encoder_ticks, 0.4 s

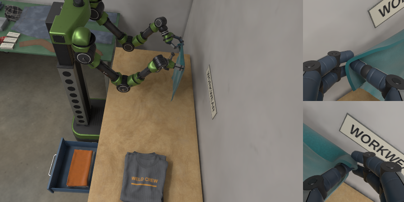R joints 1 33 111 37 -103 50, 736 -149 1260, 92 10 -39, 32 -78 54, 0, tips 0 -6 145, 12 5 148, -12 4 147. L joints -7 37 107 34 -103 50, 747 73 1277, 90 -17 -39, -38 -74 -56, 0, tips 0 3 141, 12 -8 145, -12 -6 144. Torso joints 683. Base. Camera 383 -1261 2432, 9 56 -82, 99 -1 10
2057,2427,3307,2471,874,2618,0,0,-6,145,12,5,148,-12,4,147,1972,2475,3260,2437,875,2620,0,0,3,141,12,-8,145,-12,-6,144,683,0,0,2048

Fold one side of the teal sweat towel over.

2057,2439,3303,2468,861,2619,0,0,22,128,12,-19,133,-12,-18,135,1973,2474,3257,2444,881,2625,0,0,-14,131,12,8,137,-12,9,137,683,0,0,2048
